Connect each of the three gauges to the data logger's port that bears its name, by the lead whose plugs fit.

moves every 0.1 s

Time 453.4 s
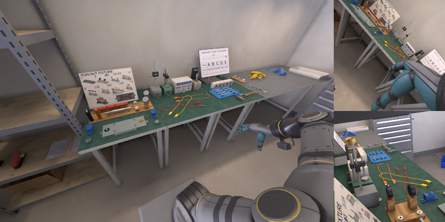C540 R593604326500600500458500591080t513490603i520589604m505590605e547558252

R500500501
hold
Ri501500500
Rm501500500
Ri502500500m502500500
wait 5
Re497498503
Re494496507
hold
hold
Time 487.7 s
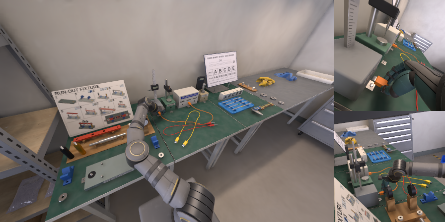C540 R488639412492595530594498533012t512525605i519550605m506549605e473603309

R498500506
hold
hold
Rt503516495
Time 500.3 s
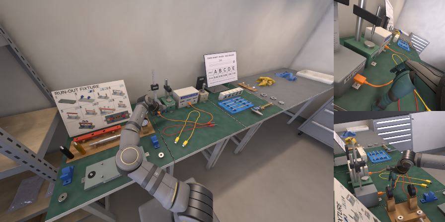C540 R492629402493594532595496531059t513489603i513586605m505537562e468597298

B496484500
B494472500
B491462500
B490452500
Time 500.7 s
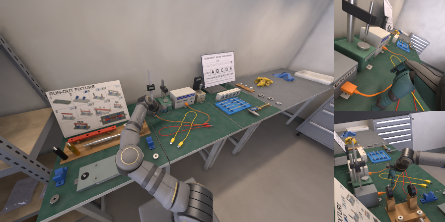C540 R492629402493594532595496531059t513489603i513586605m505537562e469597298

B488444500
B486438499
B485433499
B484430500
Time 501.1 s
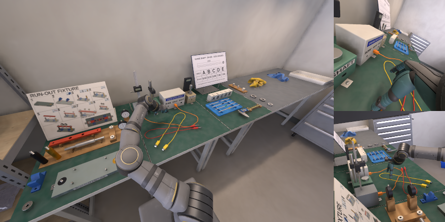C540 R492629402493594532595496531059t513489603i513586605m505537562e468597298

B485428500
B484429500
B485431500
B486435500
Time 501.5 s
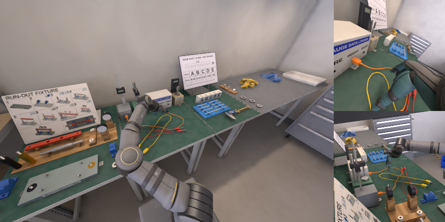C540 R491629401493594532595497531059t513489603i513586605m505537562e468597298

B487441499
B489449499
B490457500
B493467500
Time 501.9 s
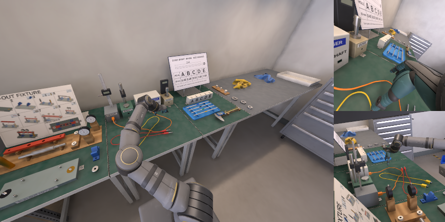C540 R491629401493594532595497531059t513489603i513586605m505537562e468597298

R500500500 B495477500
B498489500
hold
hold
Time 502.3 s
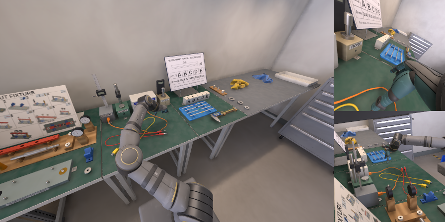C540 R491629401493594532595497531059t513489603i513586605m505537562e468597298

hold
hold
hold
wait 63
R501501495498493497500t500508501i500496501
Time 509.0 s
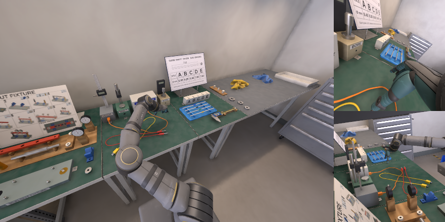C540 R492629401493594532595496531059t513490603i513586605m505537562e468597298

R501502489495486493500t500511498i500491496
R501503482492478489500t500514493i500488491
R501503479491474486500t500513487i500491489
R501503478490472485500t500511488i500492488
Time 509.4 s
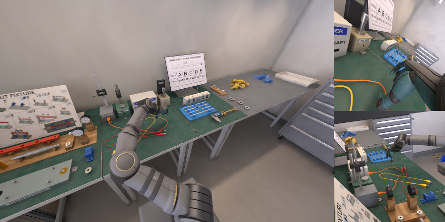C540 R492630395498597523583489554035t513506596i513572597m505537562e466594291

R501504477490472485500t500511492i500491493
R501504477490472485500t501510497i501490496
R500504476489471485500t501506499i501491499
R500504477489471485500i501495500
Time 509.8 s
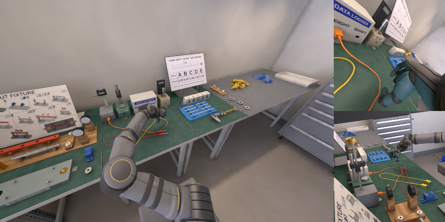C540 R492632387510599513558484580020t514516591i514561591m505537562e467588282

R501504477489471485500t500501500i500495500e508478475
R501505477490471485500i500497500e510478476
R501505476490471485500t500502500e513477477
R500505476490472485500t500504500e517474478
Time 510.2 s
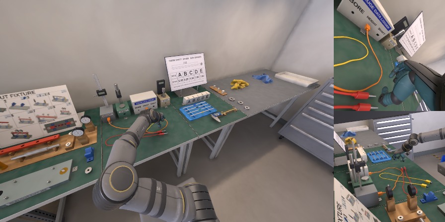C540 R493633379524597507525487596016t514518591i514557591m505537562e470580273

R500505476490472485500t500502499i500497499e520474480
R500507476490472485500t501508498i502492497m500500498
R500510477490473486500t500501500i500499500m500499500
R500518483492479489500i499503501m500500501
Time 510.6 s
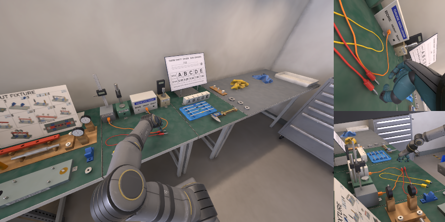C540 R493636371538592507492496600009t514523590i515553590m505536561e477572267

R501523489495487493500t500498501i499505502
R501519496497494497500
hold
R500503500
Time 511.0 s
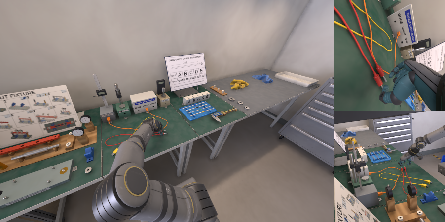C540 R493641369542591507484500599013t514521590i514557592m505537563e479569267

R500501500500500500500
hold
R501501501
R500509501500502500500
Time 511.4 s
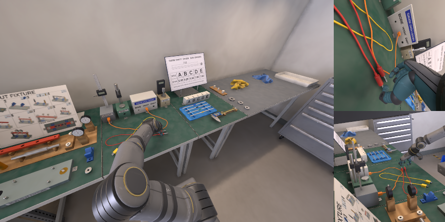C540 R493642369542591507484500599013t514521590i514557592m505537563e479570267

R500517500500504500500
R500520497500506500500
R501516493500508500500
R502509488500511500500
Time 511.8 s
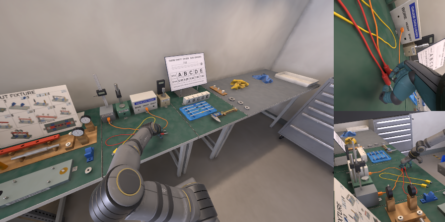C540 R493647367542591504491500600013t514521590i514557592m505537563e475573268

R502505485500514500500
R503503482500516500500
R503503482500516500500
R503504484500513500500
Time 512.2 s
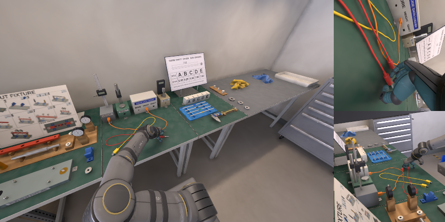C540 R494649361542591497508499600013t514521590i514558592m505537563e471580262

R503506487499509500500
R503505492499505500500
hold
hold
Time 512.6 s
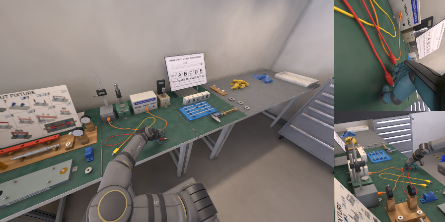C540 R495650358542591494514500599013t514521590i514558591m505537563e469583260

hold
R499501503500498500500i500499500
R498501505500497500500
R498501505500497500500
R499501504
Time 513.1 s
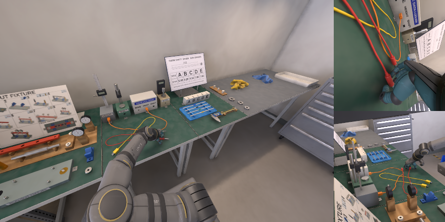C540 R494650359542591495512500599013t514521590i514557591m505537563e469583261

Ri500500501
hold
Ri500501501
hold
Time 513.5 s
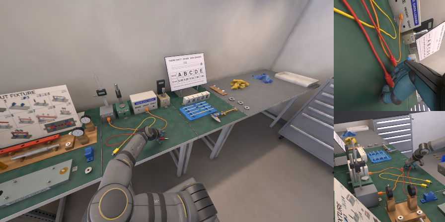C540 R494650360542591495512500599012t514521590i514556591m505537563e469583261

hold
hold
Rt501503500i500498501
Rt501505500i501496500
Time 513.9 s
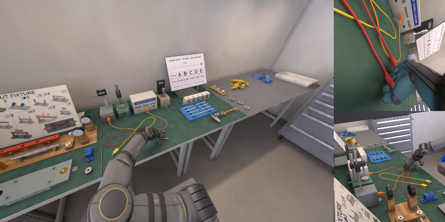C540 R494650360542591495512499599011t514522590i514556591m505537563e469583261

hold
Ri500495500
Rt500502500i500495500
Rt500502500
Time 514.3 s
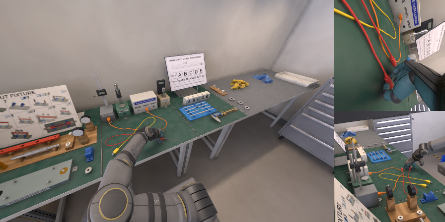C540 R494650360542591495512499599005t515526590i515551591m505537563e469583261

Rt500502500i501495500
Rt500499500i500499500
Rt500502498i500497498m500500498
Rt501505497i501494497m500500497
